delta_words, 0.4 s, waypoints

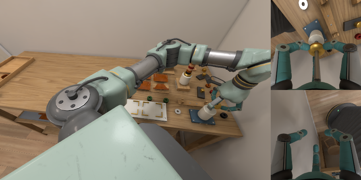R 380 431 -400, 0 100 0, -62 0 79, 56, tips 0 -36 147, 31 18 147, -31 18 147. L 370 414 244, 0 100 1, 12 -1 99, 37, tips 0 29 132, 22 -13 132, -22 -13 132. Base. Head 52 51. Camera 545, 0 77 63, 100 0 0

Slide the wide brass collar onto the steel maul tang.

R right 0 tipaway 0 close 1t500500500i500500500m500500500 L down 1 open 6t500504501i503498500m497498501 B500500500
